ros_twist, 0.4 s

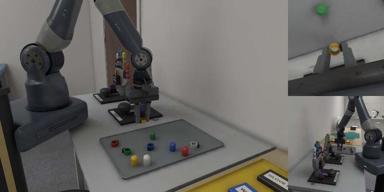R 194 -328 50, 0 0 -100, -79 61 0, 27. Base. Camera -424 -663 362, 84 45 -30, 47 -88 0

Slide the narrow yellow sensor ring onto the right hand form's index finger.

twist: {linear: {x: 0.092, y: 0.092, z: 0.183}, angular: {x: 0.00, y: 0.00, z: 0.02}}
gripper: {position: 0.020}
cmd_vel: {linear: {x: 0.000, y: 0.000}, angular: {z: 0.000}}
